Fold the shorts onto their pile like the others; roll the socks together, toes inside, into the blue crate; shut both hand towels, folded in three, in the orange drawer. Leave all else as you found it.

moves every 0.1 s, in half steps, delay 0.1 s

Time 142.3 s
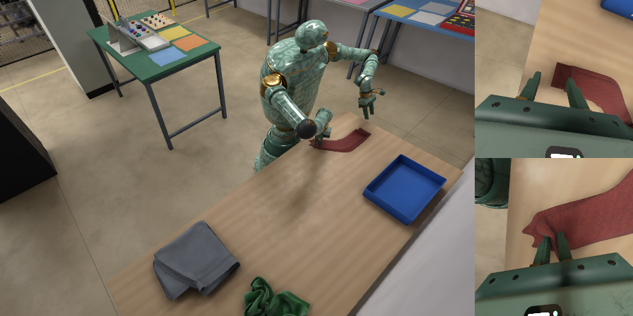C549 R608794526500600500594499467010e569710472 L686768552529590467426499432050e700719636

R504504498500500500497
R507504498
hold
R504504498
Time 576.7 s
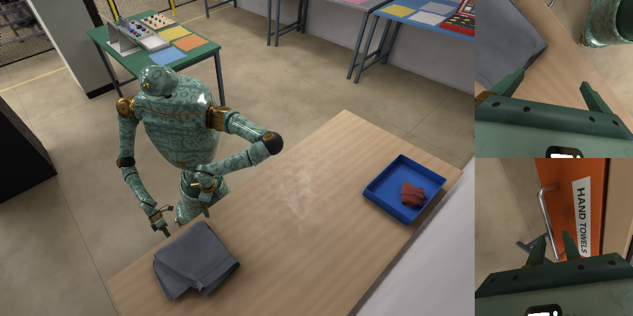C549 R395821397543571444543429444033e334766487 L457762409500600493530507595110e524685428

R485474521
R482468526500500500511
R479466529
R476466532500500500521
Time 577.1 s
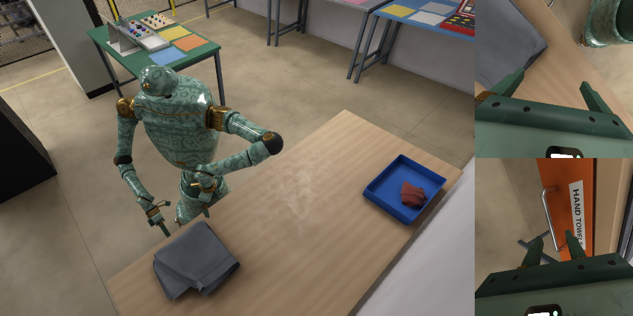C549 R391815402543571444543429444044e329766491 L456762409499600493530507595110e524685428

R473468535
R469468538500498500522
R467468543
R463468546500500500515
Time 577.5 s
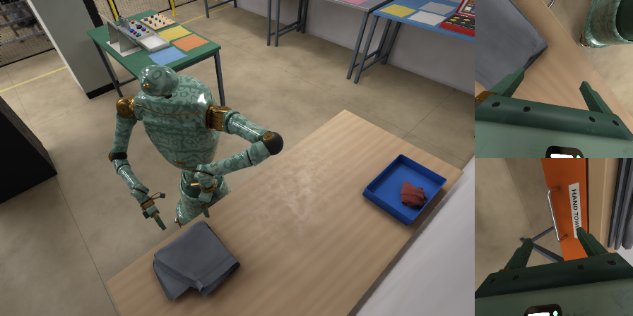C549 R385808409543571444544429444087e321764498 L457762409499600493530507595110e524685428

R465470545
R468476542502500499508
R476482532
R483486521
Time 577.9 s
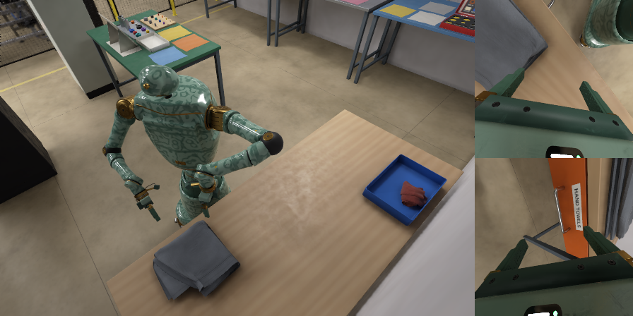C549 R378802419543571444543430444110e312761506 L456762409499600493530507595110e524685428

R491492511
hold
hold
hold
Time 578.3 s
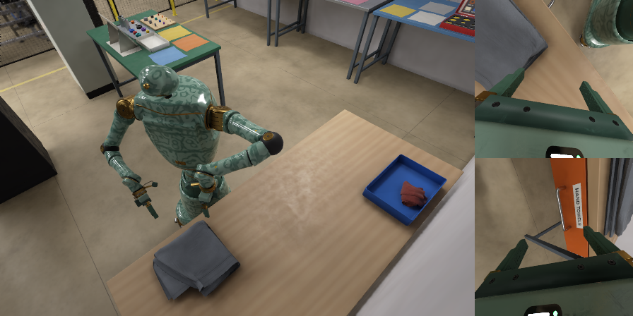C549 R376800421543571444544430444110e309759508 L457762409500600493530507595110e524685428

hold
hold
hold
hold
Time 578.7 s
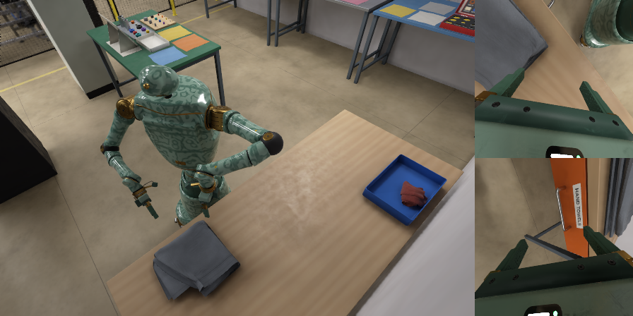C549 R376800421543571445544430444110e309759508 L456762409500600493530507595110e524685428

hold
hold
hold
hold
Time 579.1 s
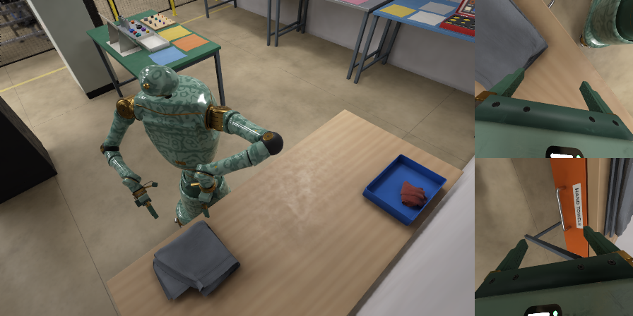C549 R376800421543571445544430444110e309759508 L456762409500600493530507595110e524685428

done
